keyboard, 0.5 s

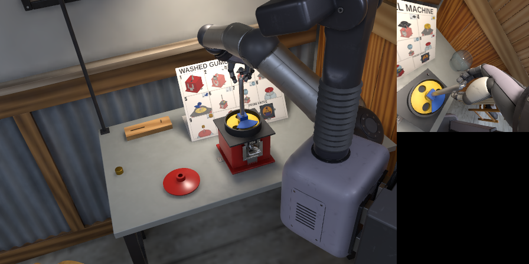R 71 627 1070, -1 100 0, 96 1 29, 21, tips 13 22 105, 20 56 105, 5 56 105, -9 35 51. Base. Camera 1715, -7 61 79, 99 11 0

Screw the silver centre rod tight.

> s1 q58 ring 0 -1 3
